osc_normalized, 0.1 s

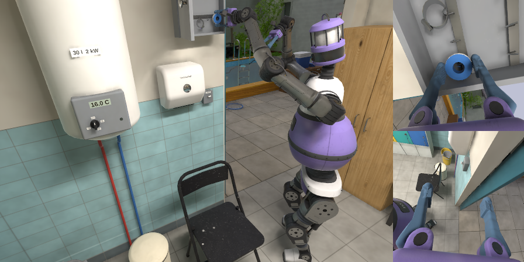R 381 -282 1454, 62 47 -63, 58 -82 -5, 100. L 644 -55 1632, 89 -46 0, 0 0 100, 52. Camera 318 1326 1622, 30 -84 -45, -95 -31 -6

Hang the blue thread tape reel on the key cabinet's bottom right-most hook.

[0.000, 0.000, 0.000, 0.000, 0.000, 0.000, -1.00, 0.017, -0.017, -0.003, 0.000, 0.000, 0.000, 0.07]
